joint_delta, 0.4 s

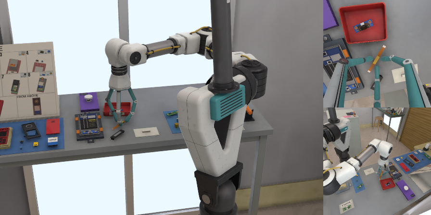R joints 97 36 -86 120 91 -93 -105, 525 -59 17, 0 0 -100, -99 -17 0, 27, tips 0 -21 199, 17 10 199, -17 10 199. Torso joints 254. Base. Camera -672 978 901, 61 -64 -46, -72 -69 0

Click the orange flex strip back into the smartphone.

R497501498501495503500491t500502501i500500501m500500501 B500500500
